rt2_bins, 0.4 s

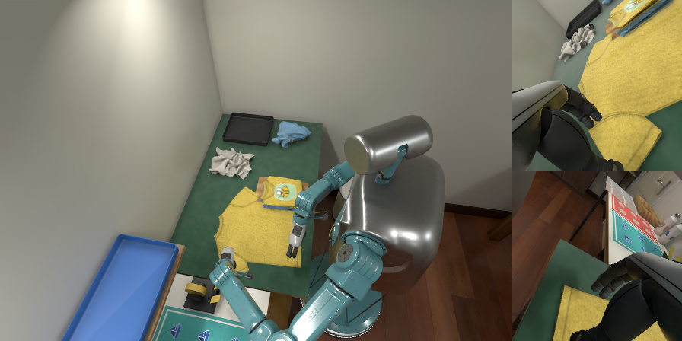R 264 117 69, -5 0 -100, 9 100 0, 60, tips 15 10 125, 21 84 126, 4 84 126. L 474 296 85, -1 0 -100, -57 82 0, 60, tips 15 -9 125, 21 -84 126, 4 -84 125. Base. Camera 164 594 1195, 30 -54 -78, -90 -43 -5

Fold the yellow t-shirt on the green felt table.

0 128 128 125 129 128 128 95 128 128 128 128 128 128 128 128 128 128 128 127 128 127 128 95 128 128 128 128 128 128 128 128 128 128 128 128
